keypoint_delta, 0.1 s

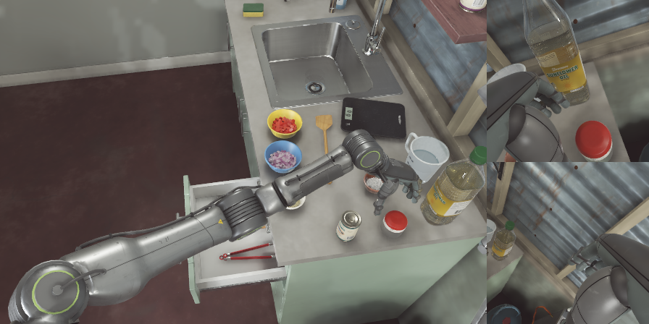R 339 415 214, 0 100 0, 93 0 36, 114, tips 18 -13 147, 25 124 148, 5 125 149, -15 125 145, -33 123 122. L 396 917 538, 9 96 -25, -93 0 -36, 96, tips 18 1 148, 25 -113 150, 5 -113 149, -15 -113 145, -32 -112 128. Camera 1300, -2 80 60, 100 3 0

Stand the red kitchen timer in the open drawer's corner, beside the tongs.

R500500500500500500500500500 L500507498504499501496499497t500499500i500500500m500501500r500502500l499502501
